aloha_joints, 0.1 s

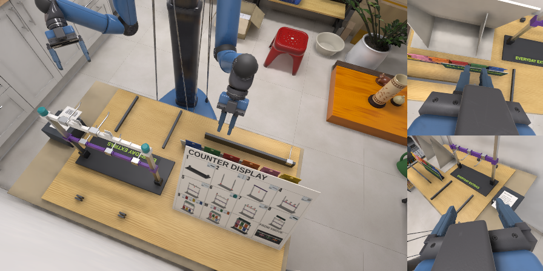R joints 48 -3 133 60 -108 -54, 416 -313 1112, 65 51 -56, 61 -79 0, 94. L joints 16 12 119 14 -98 -20, 570 297 1078, 57 -10 -81, -17 -98 -1, 26. Torso joints 762. Base. Camera 985 257 1763, -48 -4 -88, -18 98 5
[0.276, 0.213, 2.075, 0.253, -1.710, -0.343, 0.27, 0.837, -0.057, 2.323, 1.054, -1.888, -0.935, 1.00, 0.762, 0.000, 0.000, 0.000]

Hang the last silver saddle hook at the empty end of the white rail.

[0.400, 0.191, 2.031, 0.313, -1.674, -0.455, 0.27, 0.837, -0.057, 2.323, 1.053, -1.888, -0.935, 1.00, 0.762, 0.000, 0.000, 0.000]
